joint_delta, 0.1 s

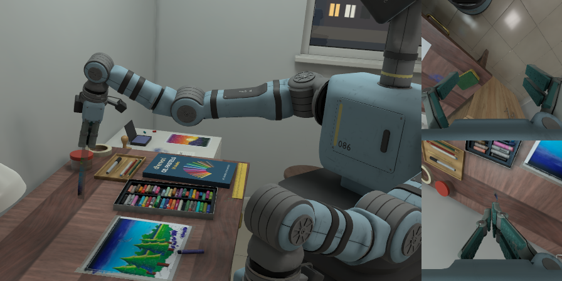R joints 67 44 44 0 -104 -18, 429 -629 216, 0 -35 -94, 37 87 -33, 1. L joints 70 0 45 0 -115 0, 553 212 180, 0 0 -100, 0 100 0, 120. Torso joints 290. Camera 905 528 653, -58 -75 -32, -80 60 7

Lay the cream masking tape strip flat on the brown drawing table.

R514474472456514464499 L498500504500497500500
